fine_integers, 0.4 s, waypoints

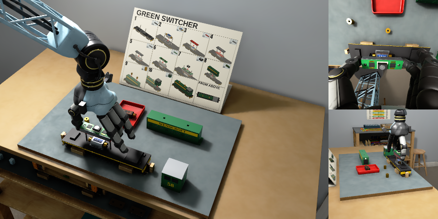R 497 -472 109, 0 0 -100, -40 -92 0, 96, tips 0 -64 176, 30 95 176, 0 55 178, -30 102 174. Camera -246 -617 857, 75 -5 -66, -2 -100 5
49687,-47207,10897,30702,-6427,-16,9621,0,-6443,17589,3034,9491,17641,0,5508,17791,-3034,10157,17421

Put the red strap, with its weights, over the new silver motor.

49688,-47214,10097,30699,-6419,6,8220,0,-5012,17610,3034,9453,17658,0,3325,17583,-3034,10708,17007
